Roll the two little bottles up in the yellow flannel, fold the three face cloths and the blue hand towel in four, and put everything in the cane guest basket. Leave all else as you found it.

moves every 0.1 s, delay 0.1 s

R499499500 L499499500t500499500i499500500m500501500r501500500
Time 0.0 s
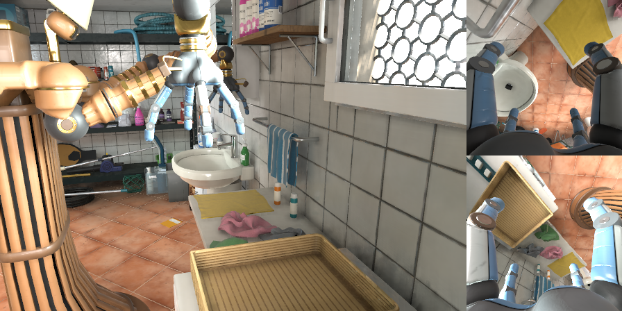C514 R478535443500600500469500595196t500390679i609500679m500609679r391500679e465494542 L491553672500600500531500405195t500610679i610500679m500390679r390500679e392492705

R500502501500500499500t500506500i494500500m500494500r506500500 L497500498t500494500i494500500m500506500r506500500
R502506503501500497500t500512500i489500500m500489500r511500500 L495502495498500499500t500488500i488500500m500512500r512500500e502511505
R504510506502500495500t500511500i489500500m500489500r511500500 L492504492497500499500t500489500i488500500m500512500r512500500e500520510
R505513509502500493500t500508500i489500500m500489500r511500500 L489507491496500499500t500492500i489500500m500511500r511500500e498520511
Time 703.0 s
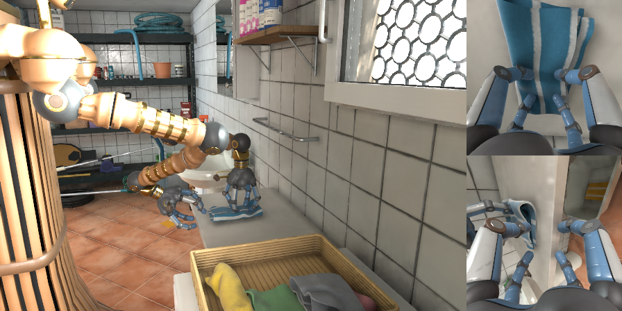C514 R459648573577560521440557557080t500450679i550500679m500550679r451500679e482553512 L507644584500600500410500544064t500542679i542500679m500458679r458500679e423576646

L492501498
L490501497500501500500
R499499499 L488501497i502500501
L487501497500501500500e497501504
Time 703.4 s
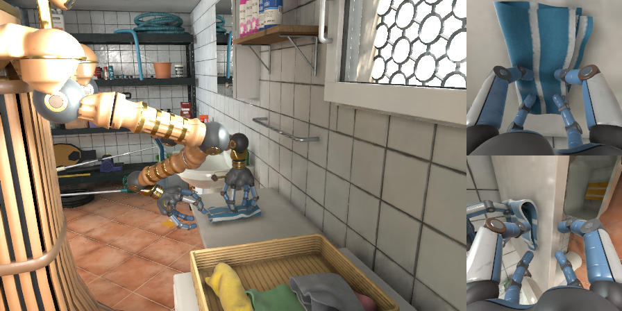C514 R459648573577560521440557557080t500450679i550500679m500550679r451500679e482553512 L505644584501600500411501545064t500542679i541499678m499458679r458500679e421577647

L486502496r499501500
L486501496500502501500t500502500i502501501m500500501
L487501496
L487501496
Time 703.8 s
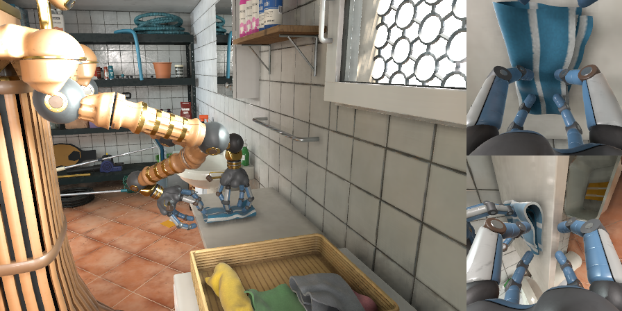C514 R459648573577560521440557557080t500450679i550500679m500550679r451500679e482553512 L499644582501600500412501547064t500542679i541499679m499458679r458500679e418578649

L487502496m501500500
L487501496
L487501496r499500500
L487502496t500501501
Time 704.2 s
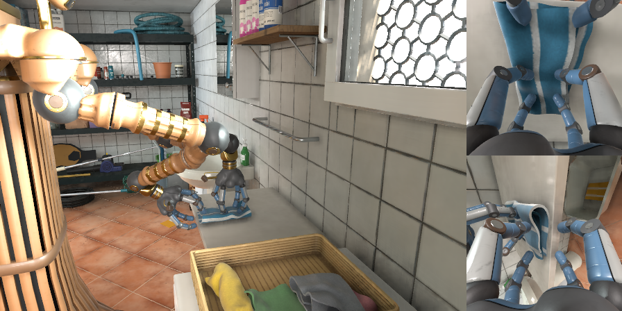C514 R459648573577560521440557557080t500450679i550500679m500550679r451500679e482553512 L494644581501600500412501547064t500542678i541500679m499458679r458501679e416580650

L487502496i502501501
L486501496
L488501496i503501501m501500500r500500501
L490501497
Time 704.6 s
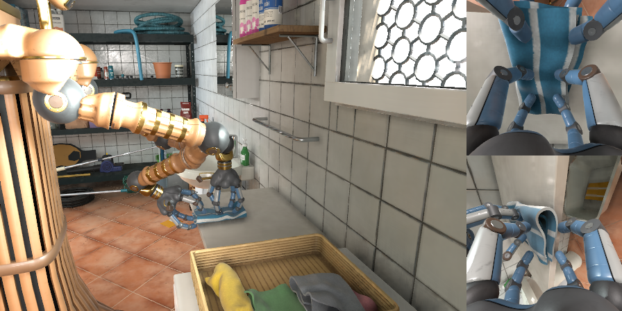C514 R459648573577560521440557557080t500450679i550500679m500550679r451500679e482553512 L489644580501600500412501547064t500542679i541500679m500458679r458500678e413582651

L492502497m501499500
L494502498m501499499
hold
hold
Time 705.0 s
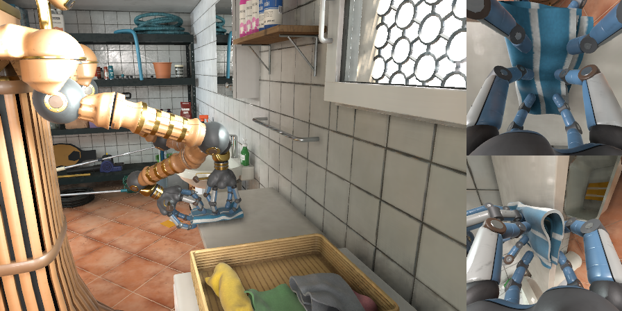C514 R459648573577560521440557557080t500450679i550500679m500550679r451500679e482553512 L487644579500600500412501547064t500542679i542500679m500458679r458500679e412583652

Lr499500500
hold
Rt500503500i498500500m500497500r504500500 L498501498
Rt500505500i495500500m500495500r506500500
R498500499t500505500m500495500 L497501498m500500501
Rt500501500i499500500m500498500r502500500
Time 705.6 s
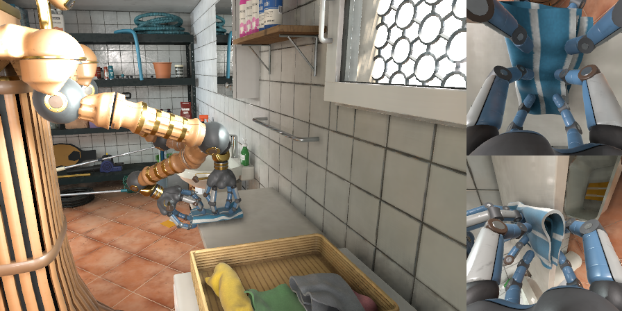C514 R459648573577560521440557557073t500454679i547500679m500546679r455500679e482553512 L487644579500600500412500547064t500542679i542500679m500458678r458500679e412583651

R498501499t500505499i493500498m500493498r508500498 L496501498i502501500
Rt500501500i498500500m500499500r501500500 L494501498
Rt500503499i496500499m500496499r505500499 L494502498
R499499499t500506498i493500498m500492498r508500497 L494502497e500499501
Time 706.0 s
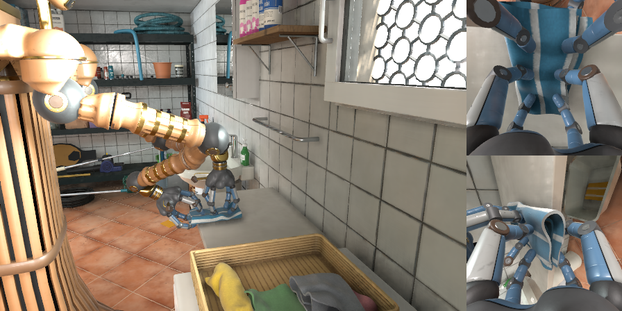C514 R459648573577560521440557557066t500457678i542500678m500542678r459500678e482554513 L485644579500600500412500547064t500542679i542500679m500458679r458500679e411583652

Rt500505498i494500498m500493498r507500497 L494501497
Rt500502500i497500500m500497500r503500500 L494501498
Ri501500501m500501501r499500501 L494501498
Rt500499501i502500501m500502501r498500501 L495501498i502500501
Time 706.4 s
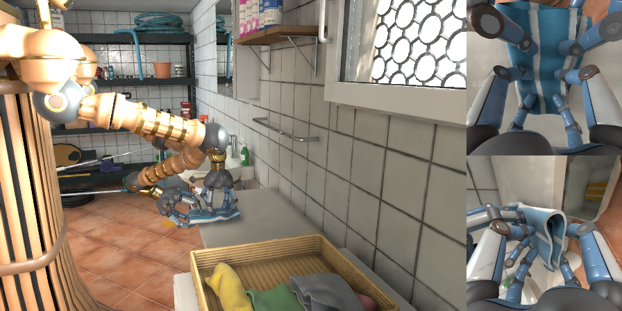C514 R459648573577560521440557557056t500461677i538500677m500537677r465500677e482554513 L483644578500600500412500547064t500542679i542500678m500458679r458500679e411583653

Rr499500501 L496502498t500501500
Ri501500501r498500501
Rt500499501i501500501m500501501
Ri501500501m500502501
Lr499501501
hold
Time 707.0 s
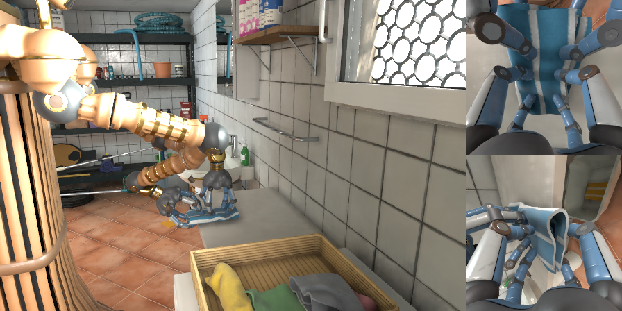C514 R459648573577560521440557557060t500460679i540500679m500539678r463500678e482554513 L482644578500600500412500547064t500542679i542500679m500458679r458500679e410583653

Rt500502500i499500500m500499500r501500500
Rt500506498i492500497m500492497r507500498 L498500499
Rt500511496i485500494m500485494r515500494 L499498499i502501501
R499499499t500513495i481500492m500481492r519500492 L500496499
R498499499t500510496m500485494 L500494499t500501501
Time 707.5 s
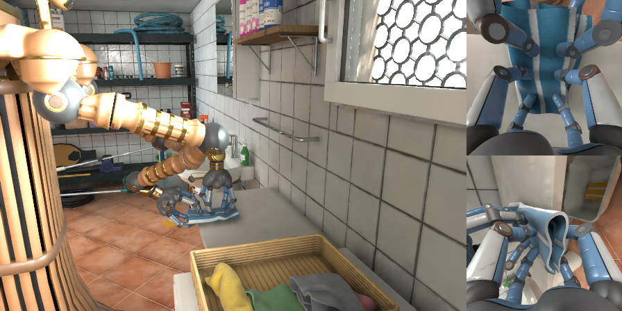C514 R459648573577560521440557557036t500471675i528501674m500526673r475500674e482554513 L482643578500600500412500547064t500542679i543501679m500458679r458500679e410583653

R498498499t500506498i490499497r510500497 L502492499t500501501i501500501r499501500
Rt500505499m499494499 L503489500t500499500i500499500r499500499
R498499498i494500499m499494499r508501497 L504487501i499499500r500499500
R498499498t500505498i493500498m499493498r509501496 L504487501i498499499r501499500
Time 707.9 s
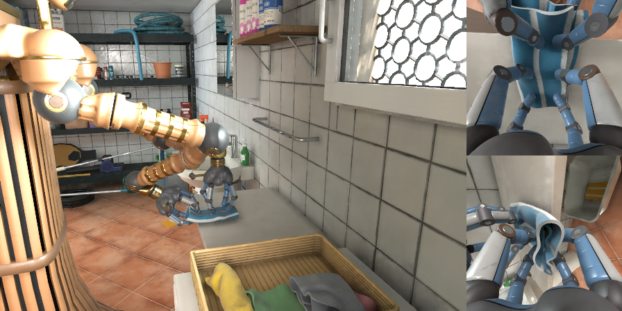C514 R458648573577560521440557557027t500475675i522500673m501521673r478499674e482554513 L484639579500600500412500547064t500542679i543500680m500458679r458501679e412581653

Rt500506498i492500497m499492497r510501496 L505486504
R498499499t500506498 L507484507
R498499499t500506498r510502496 L509482513e506483509
Rt500506498i492499497m499492497r511502495 L509481518e508470517
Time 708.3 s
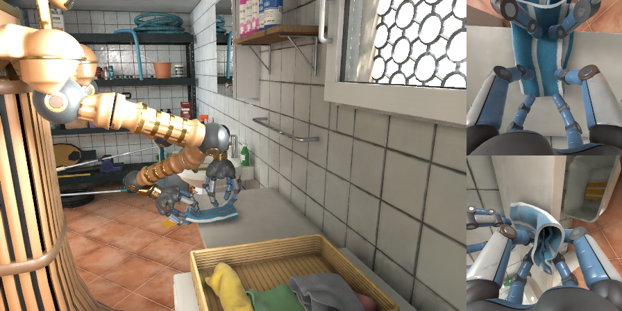C514 R458647573577560521440557557024t500476675i521501673m501520673r479498674e481554513 L487632582500600500412500547064t500542679i542500679m500458679r458500679e414577655

R499499499t500506498 L508481521e505472517
R498498499t500506497i491499496m499491496 L507481522500501500500e500482513
Rt500507497i490499495r512502494 L503482522500503500500e496488512
L499484522500504500500e494489513
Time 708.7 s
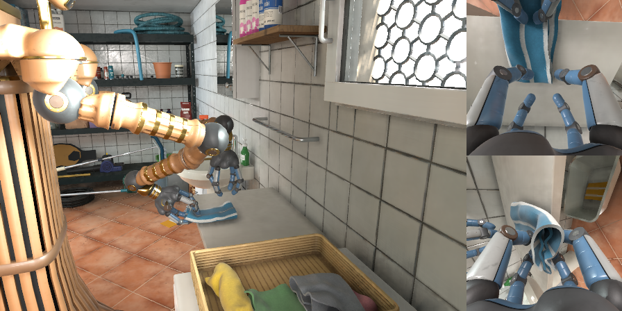C514 R457647573577560521440557557023t500477675i520501674m501519673r479498674e481554513 L490625591500600500412500548064t500542679i542500679m500458679r458500679e415568661

R499499498 L497485523500506500500
Rt500507497m499491495r513502494 L496485525501508500500
Rm499491496 L494486528501509500500
L493487530500510500500
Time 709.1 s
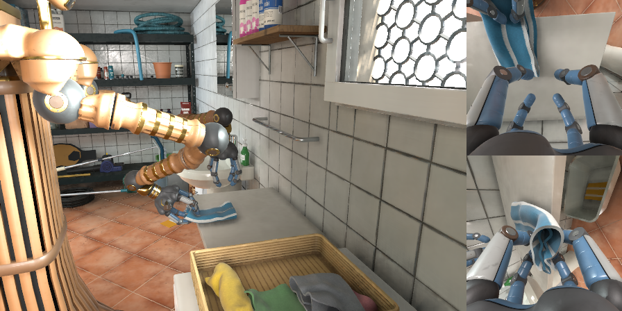C514 R457647573577560521440557557022t500478675i520501674m501519674r480498675e481554513 L489618604501600500419500559064t500542679i542500679m500458679r458500679e409563669

Rt500507497m499490496 L492487532500510500500
Ri490499496m499490495 L490488533500509500500e482487518
L490489531500508501500
Rt500508496i489499495r514502493 L491491528501507501500
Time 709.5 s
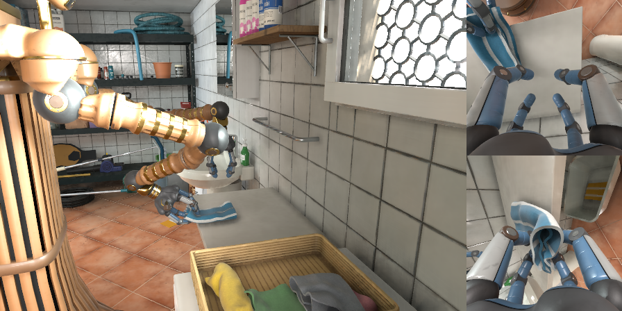C514 R457647573577560521440557557022t500478676i520501674m501519674r480498675e481554513 L485613619501600499428501570064t500542679i542500679m500458679r458500679e400558678

Rm499489494 L493494520501505500500
L495496513500503500500
L497497506
hold
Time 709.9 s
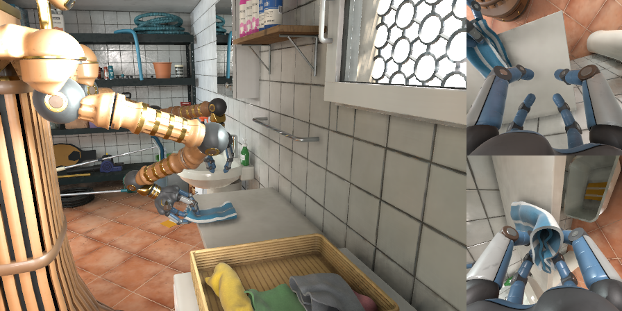C514 R457647573577560521440557557021t500478676i520501674m501519674r480498675e481554513 L483611626500600499432501573064t500542679i542500679m500458679r458500679e395557681

hold
hold
hold
R499497499
R499494499
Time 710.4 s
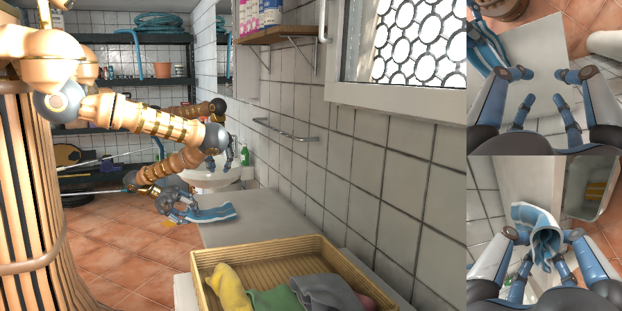C514 R457647573577560521440557557021t500478676i520501674m501519674r480498675e482554513 L483611626500600500432500573064t500542679i542500679m500458679r458500679e395557681

R501490499
R502487499
R504485499500500501500i489499495
R505483500
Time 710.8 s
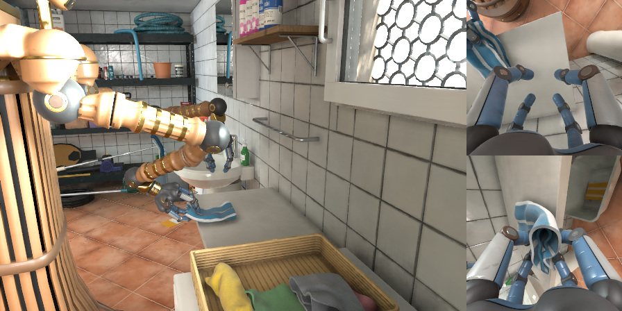C514 R458643572577560521440557557021t500478676i519501674m501519674r480498676e483552512 L483611626500600500432500573064t500542679i542500679m500458679r458500679e395557681

R506482500e507484495
R507482499500501501500e507483494
R510480500
R513480500499500502500
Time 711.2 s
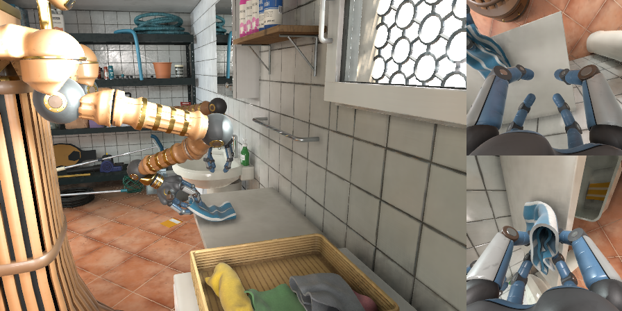C514 R461635573576562520439555557021t500478676i519502674m501519674r480498676e486544508 L483611626500600500432500573064t500542679i542500679m500458679r458500679e395557681

R517479501499500502500
R519478501500500502500
R521477501500500502500
R522478501499500502500e509471482
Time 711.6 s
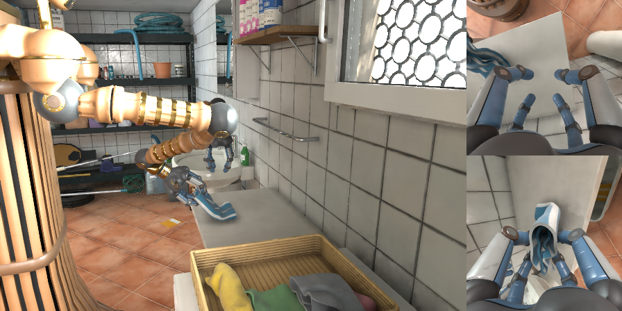C514 R468627574574564520438554557021t500478676i519502674m501519674r480498676e490536503 L483611626500600500432500573064t500542679i542500679m500458679r458500679e395557681

R521478501500500502500
R521478499500500502500
R523478496500499502500
R525478493
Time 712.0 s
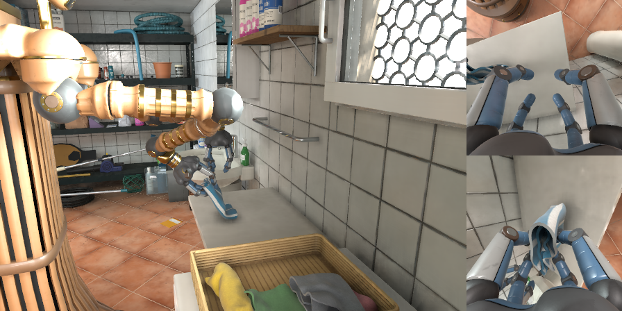C514 R479616574572567519436552556021t500478676i519502674m501519674r480498675e494522492 L483611626500600500432500573064t500542679i542500679m500458679r458500679e395557681

R526479490500500501500
R527479488500500502500
R527479486e502473466
R527480484500499501500
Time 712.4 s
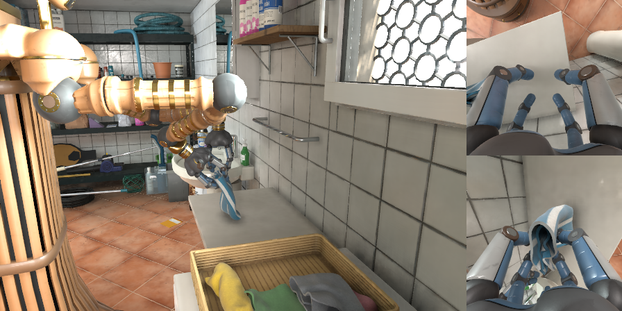C514 R489608571570569519434551555021t500478676i519502674m501519674r480498675e495514482 L483611626500600500432500573064t500542679i542500679m500458679r458500679e395557681

R526480482499500501500
R525480481499500501500
R524479480500500501500t500508496
R523479478e494476464
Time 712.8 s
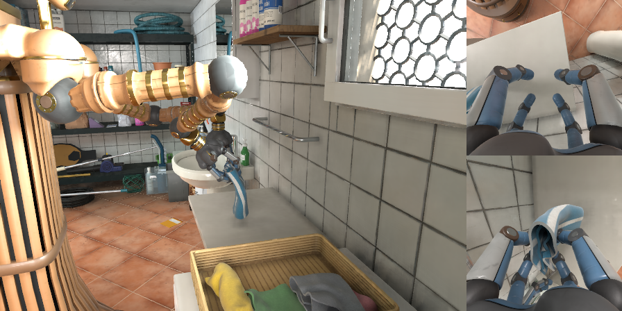C514 R501600564569570519433551555021t500478676i519502674m501519674r480498675e494503467 L483611626500600500432500573064t500542679i542500679m500458679r458500679e395557681

R521479475500499501500e491476464
R521478474e489477463
R522478471e486476463
R523478469
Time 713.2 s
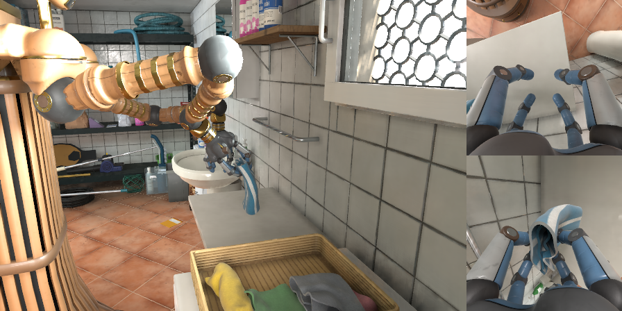C514 R512590552567571519432550554021t500478676i519502675m501519674r480498675e488489447 L483611626500600500432500573064t500542679i542500679m500458679r458500679e395557681

R523479467e484491455
R522480466500499501500e483501451
R521482465e481497455
R520484464e480500458
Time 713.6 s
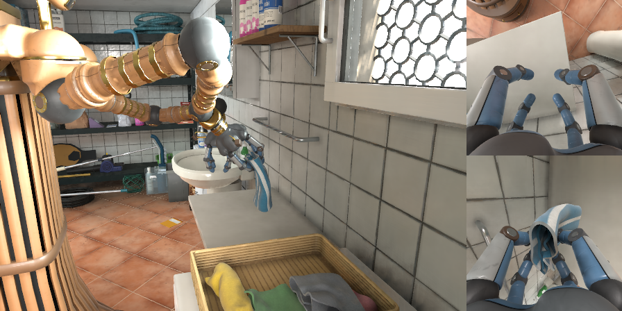C514 R523581538567572520431549553021t500478676i519502675m501519674r480498675e480485427 L483611625500600500432500573064t500542679i542500679m500458679r458500679e395557681

R518486465e481511459
R517489465
R517492465
R516493465
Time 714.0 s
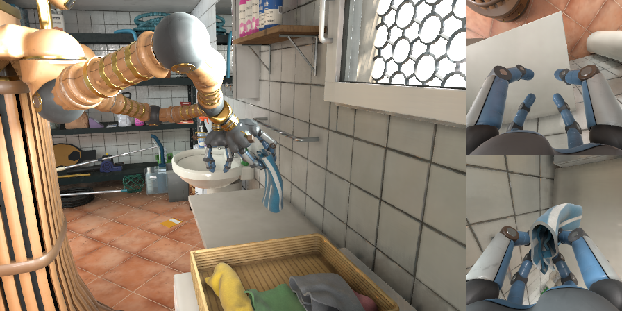C514 R531576522567572520431549553021t500478676i519502675m501519674r480498675e471486410 L483611625500600500432500573064t500542679i542500679m500458679r458500679e395557681

R515493464
R515494463500500499500
R515495462
R515495462e478512472
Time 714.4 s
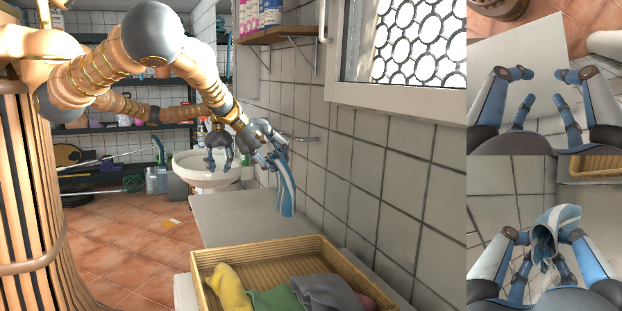C514 R539573506567571520431549553021t500478676i519502675m501519674r480498675e460484398 L483611625500600500432500573064t500542679i542500679m500458679r458500679e395557681

R515495462501500499500e478515473
R513497463e479505480
R512497465e481498485
R511497466500500499500
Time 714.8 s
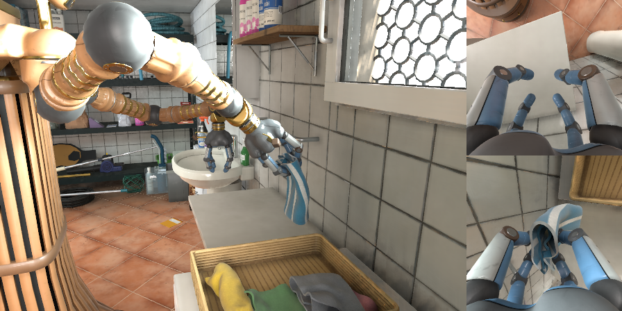C514 R545572489567571521432549554021t500478676i519502675m501519674r480498675e449486388 L483611625500600500432500573064t500542679i542500679m500458679r458500679e395557681

R510498468
R508499470500500499500r514502493
R508499471
R508499471500500498500
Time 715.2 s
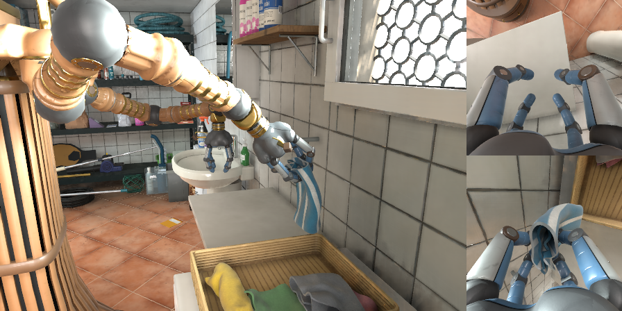C514 R550572477568570521432550553021t500478676i519502675m501519674r480498676e443485384 L483611625500600500432500573064t500542679i542500679m500458679r458500679e395557681

R507500473
R506500474
R505500478501501499500
R504500483
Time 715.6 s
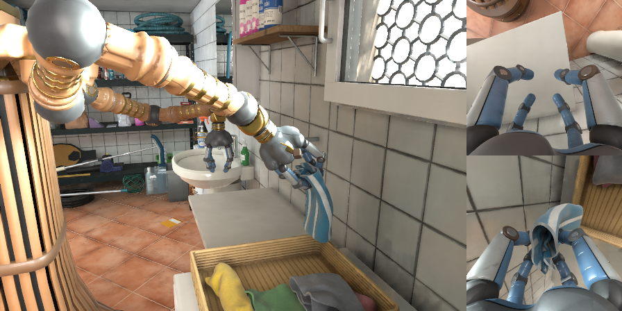C514 R554572463569569521433551554021t500478676i519502675m501519674r480498676e436485379 L483611625500600500432500573064t500542679i542500679m500458679r458500679e395557681

R503500488500500499500
R501499493
R500499497
hold
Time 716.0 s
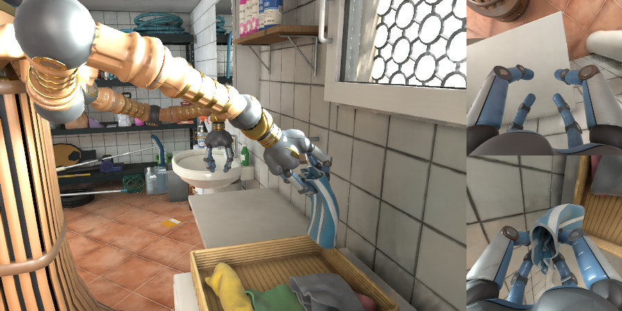C514 R556573458570568521433551554021t500478676i519502675m501519674r480498676e434485378 L483611625500600500432500573064t500542679i542500679m500458679r458500679e395557681

hold
hold
hold
hold
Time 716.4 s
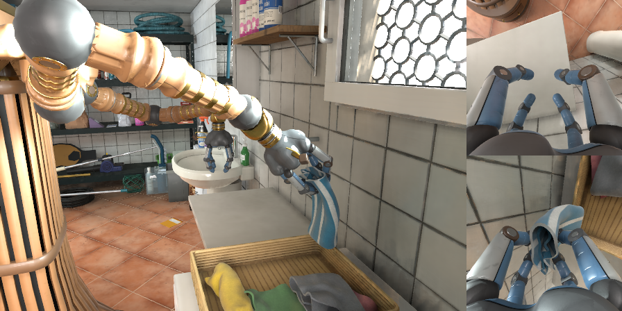C514 R556573458570568521433551554021t500478676i519502675m501519674r480498676e434485378 L483611625500600500432500573064t500542679i542500679m500458679r458500679e395557681

R497498502
hold
hold
hold
